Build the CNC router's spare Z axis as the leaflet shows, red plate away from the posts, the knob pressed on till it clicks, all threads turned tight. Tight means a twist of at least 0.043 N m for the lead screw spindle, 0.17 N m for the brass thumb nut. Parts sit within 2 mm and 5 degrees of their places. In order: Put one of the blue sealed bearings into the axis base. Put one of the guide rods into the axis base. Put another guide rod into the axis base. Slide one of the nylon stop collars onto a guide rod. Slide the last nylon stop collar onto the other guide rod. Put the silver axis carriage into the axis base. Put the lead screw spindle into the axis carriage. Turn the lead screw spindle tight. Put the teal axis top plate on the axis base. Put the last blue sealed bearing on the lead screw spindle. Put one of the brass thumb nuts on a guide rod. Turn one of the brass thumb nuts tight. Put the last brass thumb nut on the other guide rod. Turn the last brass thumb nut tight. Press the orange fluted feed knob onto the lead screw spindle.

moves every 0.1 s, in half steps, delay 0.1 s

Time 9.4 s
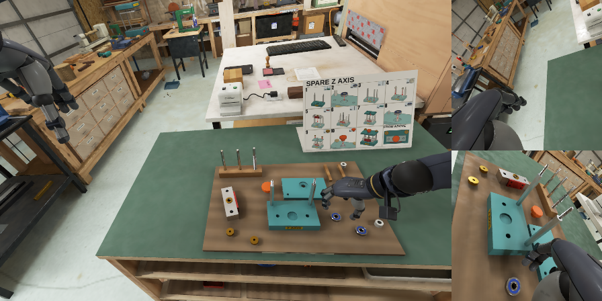C540 R568648341500600500424500565051t515514624i524580625m506580625r490540566l478539559e648553304 L429537326500600500543500410096t515512623i521394624m504394625r487393622l472396602e407528241

R499526502t500503500i500498500
R500522500t501517497i499491499m500492498r500501498l501501499
R500514500t500505499i500497499m500497499r499500500l501500500
R500506500t501517497i499490499m500491498r500500498l500500498
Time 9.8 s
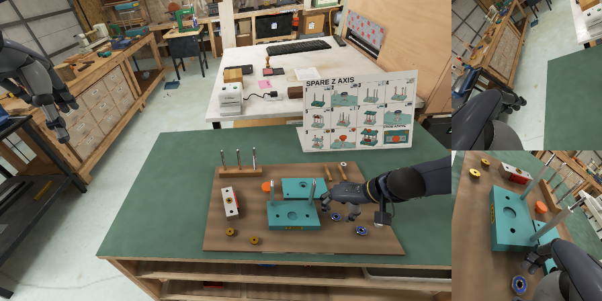C540 R568652341500600500424500565033t516525623i523573625m506573624r490541565l479539559e647556304 L429537326500600500543500410096t515512623i521394624m504394625r487393622l472396602e407528241

Rt499492501i501503500m500503501r500500501l500500501
Ri501504501r500500501l500500501
Ri501506501
hold
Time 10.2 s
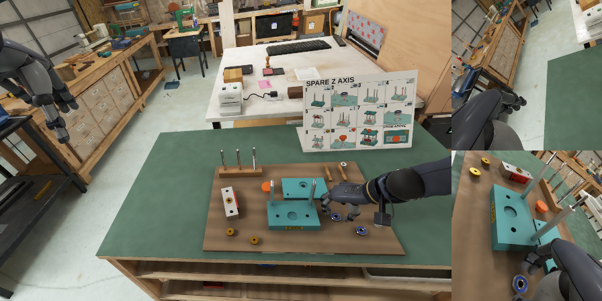C540 R568653341500600500424500565042t515519624i524576625m506576625r490540566l479539559e647556304 L430537326500600500543500410096t515512623i521394624m504394625r487393622l472396602e407528241

R500502500
R500504500
R500504500
R500504500
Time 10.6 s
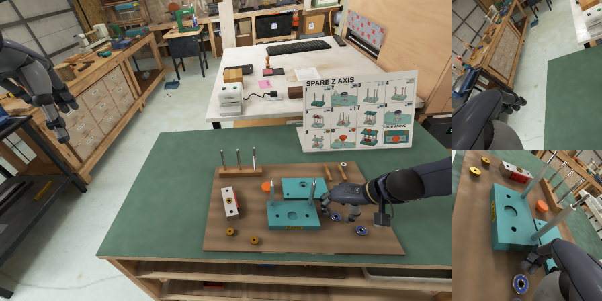C540 R568653341500600500424500565043t515518624i524576626m506576625r490540566l479539560e647557304 L429537326500600500543500410096t515512623i521394624m504394625r487393622l472396602e407528241

R500504500
R498504499
R500504500
R500504500
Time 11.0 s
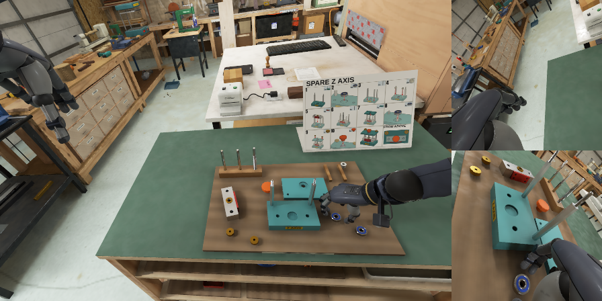C540 R568654341500600500424500565043t515518624i524576626m506576625r490540566l479539560e646557304 L429537326500600500543500410096t515512623i521394624m504394625r487393622l472396602e407528241

R500504500
R501506498
R500500500
hold
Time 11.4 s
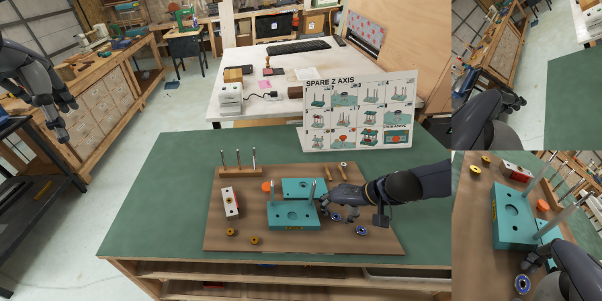C540 R568655341500600500424500565043t515518624i524576625m506576625r490540566l479539560e646558304 L430537326500600500543500410096t515512623i521394624m504394625r487393622l472396602e407528241

hold
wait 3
R503500499t500502500i500498500m500499500
R503500497t500505500i500495500m500495500
hold
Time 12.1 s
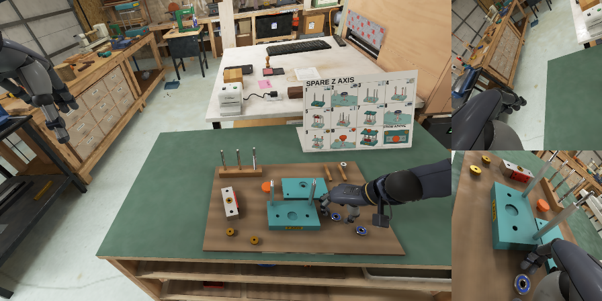C540 R568654341500600500424500565042t515518624i524575626m506575625r490540566l479539560e646557304 L429537326500600500543500410096t515512623i521394624m504394625r487393622l472396602e407528241

Rt500504500i500494500m500495500
Rt500503500i500494500m500495500
Rt500503500i500494500
Rt500503500i500494499m500496500
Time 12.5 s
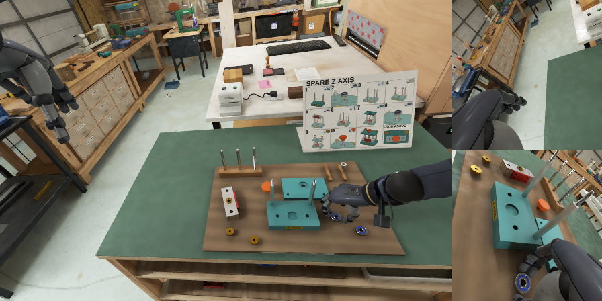C540 R568654341500600500424500565030t515523624i524569626m506569625r490540566l479539560e646557304 L429537326500600500543500410096t515512623i521394624m504394625r487393622l472396602e407528241

Rt500503500i500494499m500495500
Rt500503500i500494500
Rt500499500i499500500m500498500
Rt500504499i499499499m500499499
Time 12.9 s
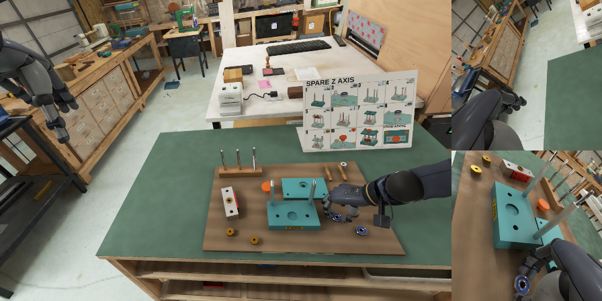C540 R568654341500600500424500565025t515524624i524564626m506565625r490540566l479539560e646557304 L429537326500600500543500410096t515512623i521394624m504394625r487393622l472396602e407528241

Rt501509498i499498499m500498499r500500497l500500497
Rl501500497
Ri500496499m500497499r500500497
Rm500496499r500500497l501501497
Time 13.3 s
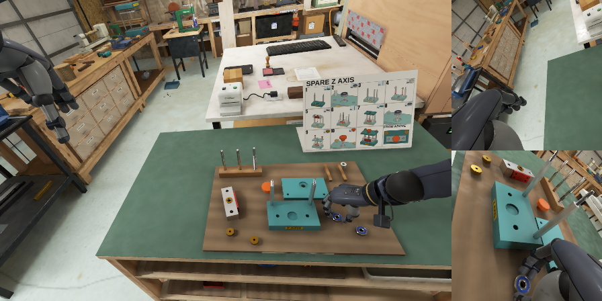C540 R568655341500600500424500565024t515526624i524565625m506565625r490540563l479539557e646557304 L430537326500600500543500410096t515512623i521394624m504394625r487393622l472396602e407528241

R499488497t500508499
R497474490500502500500i499496499r500500497
R489464475500506500500r500501497l500500498
R481458457500512500500
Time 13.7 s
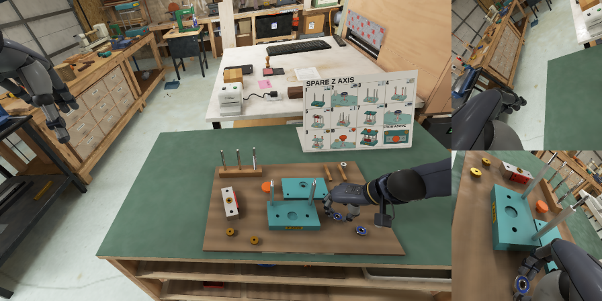C540 R568651340500600500425500566024t515526624i524564625m506565625r490540560l479540554e648555303 L429537327500600500543500410096t515512623i521394624m504394625r487393622l472396602e407528241

R458456450500516500500t501508498r500501497l500500498
R432458453500520500500
R409472471500522500500
R398488490501522498500r500501499l500501499
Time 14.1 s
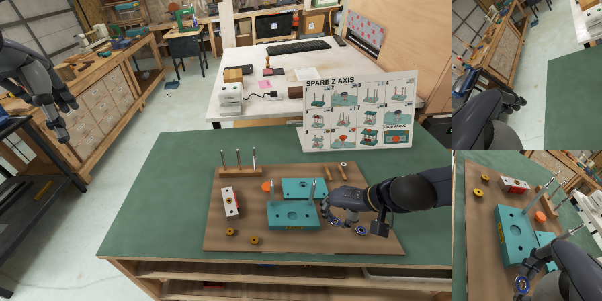C540 R557642330500600500434500575024t515526624i524564625m506565625r490541557l479540552e644563302 L430537326500600500543500410096t515512623i521394624m504394625r487393622l472396602e407528241

R396496513500520500500e415584519
R409498532500520500500e414566523
R441500548500518500500r499501499l500501499e435540522
R471502553500512500500e460518518
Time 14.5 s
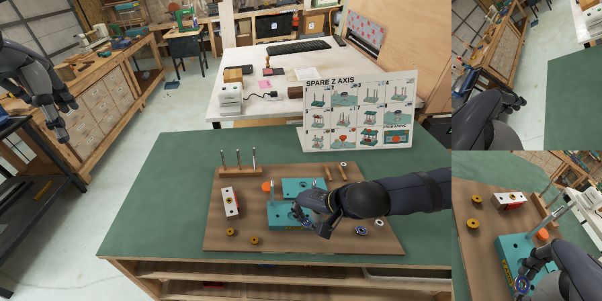C540 R536641334500600500446500584024t515526624i524564625m506565625r490542556l478541551e628578306 L429537327500600500543500410096t515512623i521394624m504394625r487393622l472396602e407528241

R489508543500508500500e477506511
R496512524
R499508510502502501500
hold
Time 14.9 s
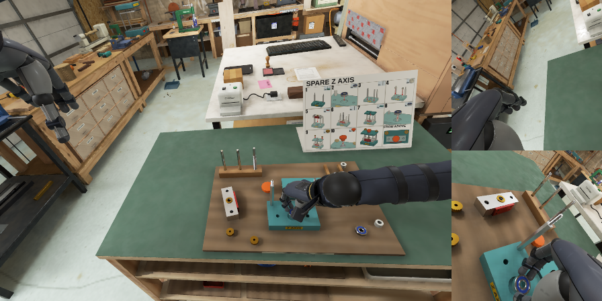C540 R534643342500600499451501587024t515526624i524564625m506565625r490542556l478542551e624579307 L430537327500600500543500410096t515512623i521394624m504394625r487393622l472396602e407528241

R501500498
hold
hold
hold
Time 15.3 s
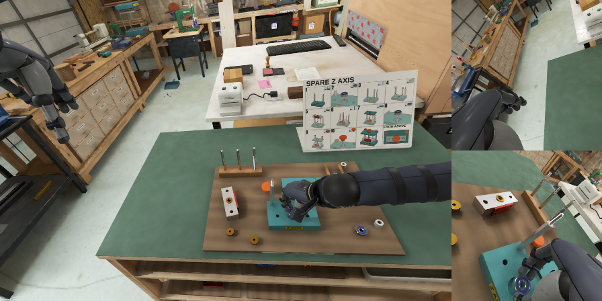C540 R534643342500600500451500587024t515526624i524564625m506565625r490542556l478542551e624579307 L429537326500600500543500410096t515512623i521394624m504394625r487393622l472396602e407528241

R500504500
R499510502
R499514502
R499514502
R500510500
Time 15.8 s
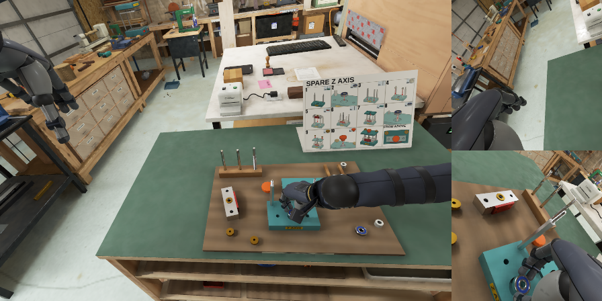C540 R534646342500600500451500587024t515526624i524564625m506565625r490542556l478542551e624580307 L429537326500600500543500410096t515512623i521394624m504394625r487393622l472396602e407528241

R501506498
R501504498
R500502500
hold
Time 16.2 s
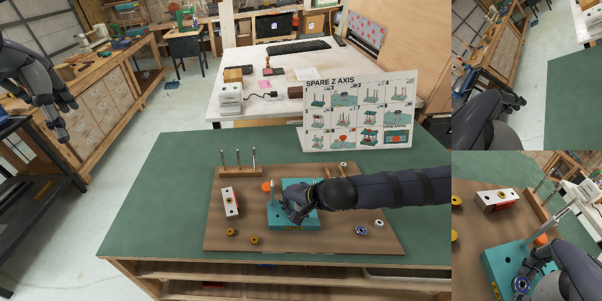C540 R534647342500600500451500587024t515526624i524564625m506565625r490542556l478542551e624580306 L429537326500600500543500410096t515512623i521394624m504394625r487393622l472396602e407528241

hold
R500498500t501504499i500498499m500498499
Rt500501500i500499500m500499500
R500498500t500499500i500502500m500502500
Rt500497500i500503500m500503500
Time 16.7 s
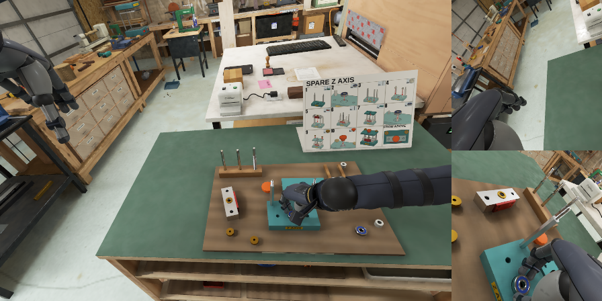C540 R534647342500600500451500587026t515525624i524565625m506566626r490542556l478542551e624580307 L429537326500600500543500410096t515512623i521394624m504394625r487393622l472396602e407528241

Rt500496500i500504500m500504500
Rt500495500i500507500m500507500r500499502l500499501
Rt500497500r500498506l501497503
Rt500499500r500499505l500499504
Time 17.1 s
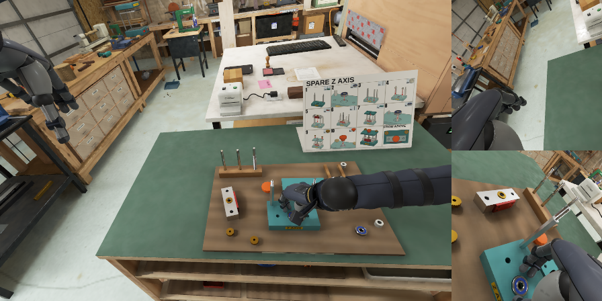C540 R534647342500600500451500587037t515520624i524572625m506572625r490541558l478541552e624580307 L429537326500600500543500410096t515512623i521394624m504394625r487393622l472396602e407528241

R500496500t500501500i500501500m500500499r500499503l501499503
R500476500m500499500r500500502l501499505
R500452500i500499500r500500502
R500426500r500500502l500500504
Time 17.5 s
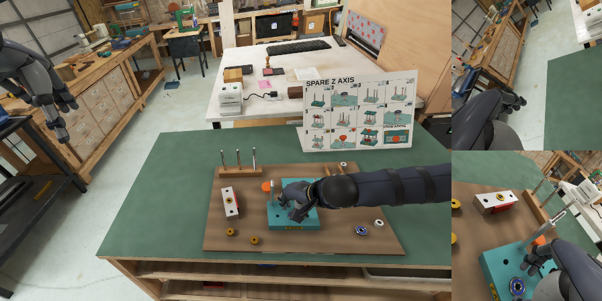C540 R534642342500600500451500587037t515521624i524573625m506573625r490541562l479539557e625579307 L429537327500600500543500410096t515512623i521394624m504394625r487393622l472396602e407528241

R499406502r500500502l500500502
R494392506r500500502e503462535
R484388516r500500502
R462408542r500500502
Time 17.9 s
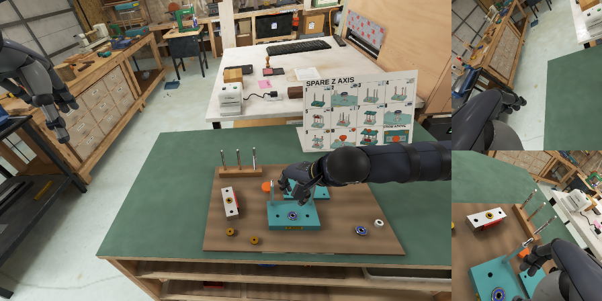C540 R532619344500600501451499587036t515521624i524572625m506572625r490541565l478539559e625572314 L430537326500600500543500410096t515512623i521394624m504394625r487393622l472396602e407528241

R439434566
R425464584
R418486590
R418498592
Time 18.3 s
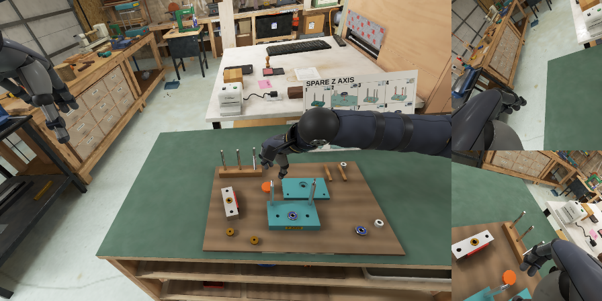C540 R517610360501600500451501587036t515521624i524572625m506572625r490540566l478539559e608571323 L429537327500600500543500410096t515512623i521394624m504394625r487393622l472396602e407528241

R418500592e404488533
R418502592
R418506592
R418514592
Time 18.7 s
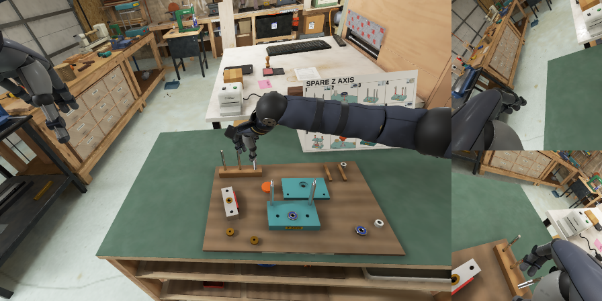C540 R499611380501600499451501587036t515521624i524572625m506572625r490540566l478539559e586568329 L430537326500600500543500410096t515512623i521394624m504394625r487393622l472396602e407528241

R420518591
R430520580
R445522561
R468526538
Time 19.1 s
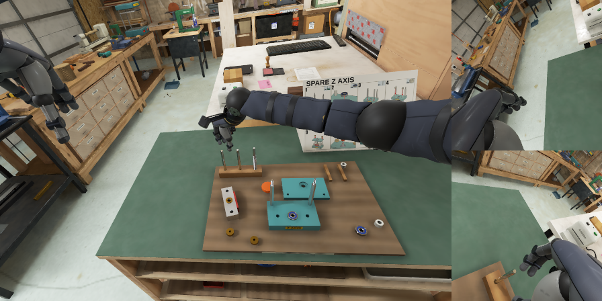C540 R484615397501600499451501587036t515521624i524572625m506572625r490541566l478539559e561561329 L429537327500600500543500410096t515512623i521394624m504394625r487393622l472396602e407528241

R485528518
R497520509
hold
hold
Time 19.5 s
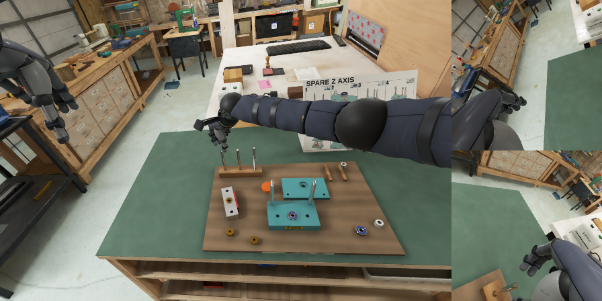C540 R482618399500600500451500587036t515521624i524572625m506572625r490541566l478539559e555559327 L430537326500600500543500410096t515512623i521394624m504394625r487393622l472396602e407528241

hold
R501516498t500504500i500496500m500496500
R501530498t500505500m500495500
R500538500i500496500m500495500
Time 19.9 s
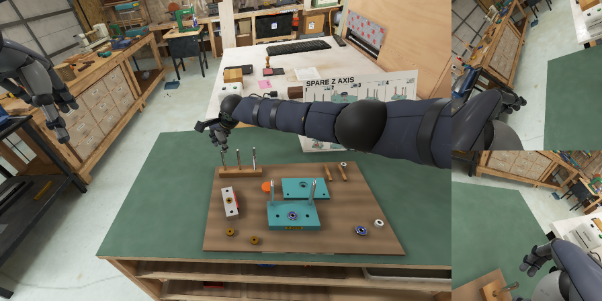C540 R482622399500600500451500587030t515524624i524569625m506569625r490541566l478539559e554560326 L429537326500600500543500410096t515512623i521394624m504394625r487393622l472396602e407528241

R498532499t500504500i500496500m500495500
R500526500t500504500i500496500m500495500
R500518500t500504500i500496500m500495500
R500508500t500504500i500496500m500495500
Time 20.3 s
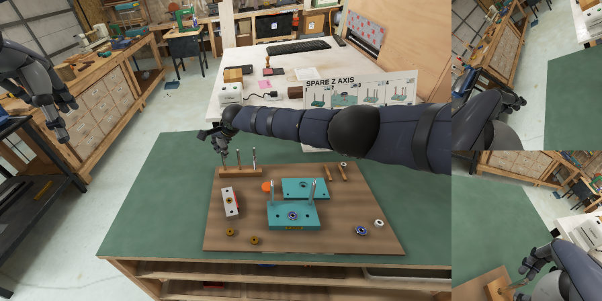C540 R482628399500600500451500587020t515529624i524564625m506563626r490541566l478539559e551560324 L429537326500600500543500410096t515512623i521394624m504394625r487393622l472396602e407528241

Rt500504500i500496500m500495500
Rt500504500i500495500m500494500
Rt500504500i500495500m500494500
Rt500504500i500495500m500494500
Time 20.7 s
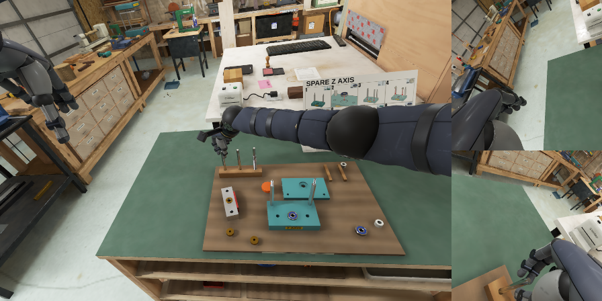C540 R482628399500600500451500587009t515533624i524559625m506556626r490540566l478539559e550560324 L429537326500600500543500410096t515512623i521394624m504394625r487393622l472396602e407528241

Rt500504500i500495500m500494500
Rt500505500i500495500
Rt500501500i500495500
Rt500504499i499498499m500498499
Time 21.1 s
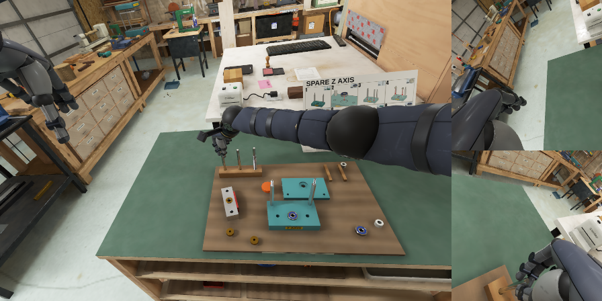C540 R482628399500600500451500587002t515536625i525555626m506552626r490541566l478539559e550560324 L429537326500600500543500410096t515512623i521394624m504394625r487393622l472396602e407528241

Rt501508497i498497498m500496497r500500497l501501498
Rm500497498
Rt501509497i499495498m500496498r500500497l501500497
R500496500r500500497l500500498
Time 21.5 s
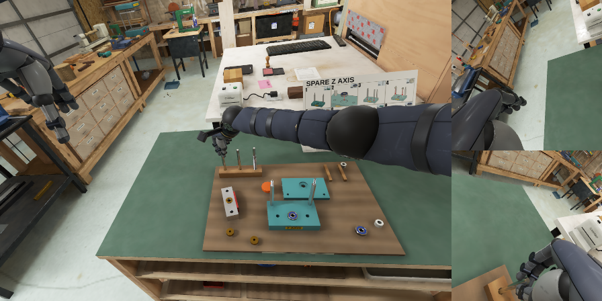C540 R482628399500600500451500587000t516538624i524555625m506550625r490541563l479539557e550560324 L429537327500600500543500410096t515512623i521394624m504394625r487393622l472396602e407528241

R500486500t500507498l500500498
R501472498m500498500r500500497l500500498
R503458492500498500500
R506452483500492500500i498494498m500499500r500501497l501501498e552504520
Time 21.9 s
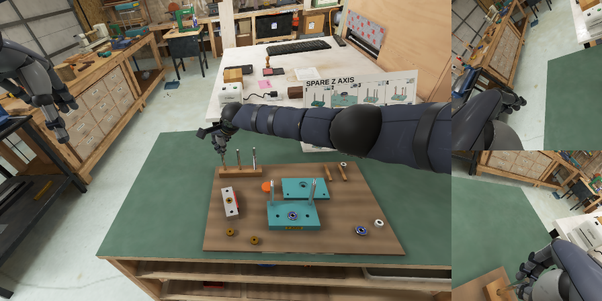C540 R482623399500600500450500587000t515538624i524555625m507549625r490540560l479539555e555561326 L429537327500600500543500410096t515512623i521394624m504394625r487393622l472396602e407528241

R517462457499478502500
R528478431500464500500
R538488409498454499500r500501499l500501499
R541490398498448499500
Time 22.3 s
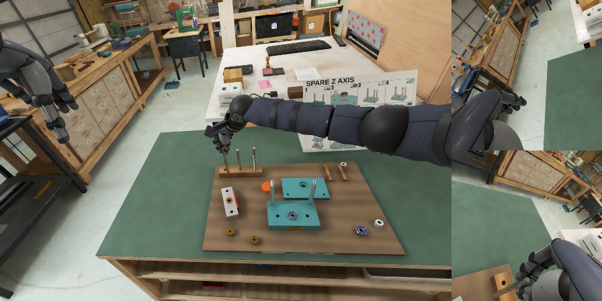C540 R487617386500600501432499573000t515538624i524555626m507548625r490541558l479541553e574567329 L429537327500600500543500410096t515512623i521394624m504394625r487393622l472396602e407528241

R547492395498446499500e602514497
R550494397498444499500e596504497
R555496401498444499500e591500493
R560498404497444501500e586496489
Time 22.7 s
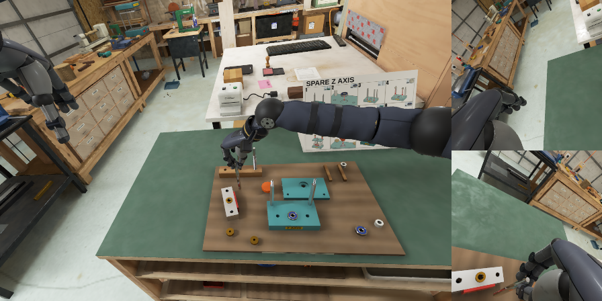C540 R498615364500600502408500540000t515538624i524555626m507548625r490542558l479541552e596569328 L429537326500600500543500410096t515512623i521394624m504394625r487393622l472396602e407528241

R567498411497446501500
R572500419496446499500
R570502437498452499500
R566502457498460499500
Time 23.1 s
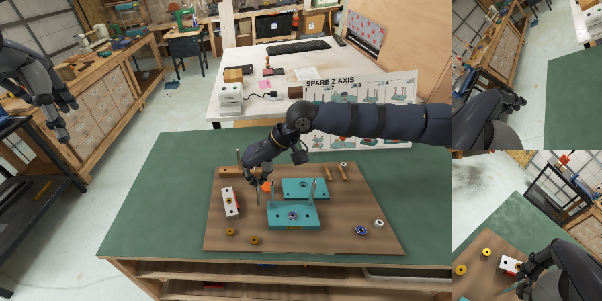C540 R513615347500600501400500503000t515538624i524555626m507548625r490542558l479541552e613566325 L430537326500600500543500410096t515512623i521394624m504394625r487393622l472396602e407528241

R555502475498468499500
R543506485498474499500
R526508492
R511510498498496499500
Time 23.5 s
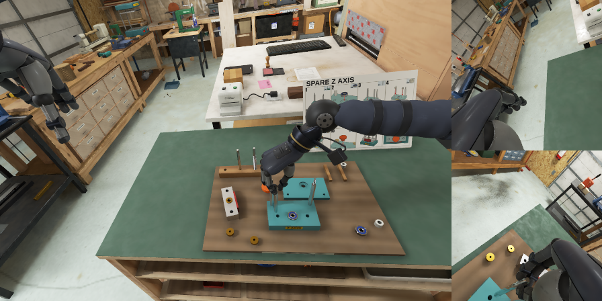C540 R522616343500600501401500485000t515538624i524555626m507548625r490542558l479541552e620564323 L430537327500600500543500410096t515512623i521394624m504394625r487393622l472396602e407528241

R503508499
hold
hold
hold
